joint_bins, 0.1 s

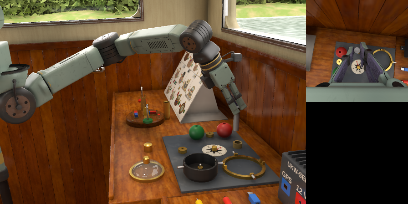R joints -26 110 84 85 98 81 -60, 876 -180 966, 52 -1 -86, -2 -100 0, 17. Torso joints 579. Base. Camera 437 -937 1266, 22 92 -32, 97 -25 -4

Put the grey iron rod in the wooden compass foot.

116 127 121 137 127 130 130 18 128 128 128 128
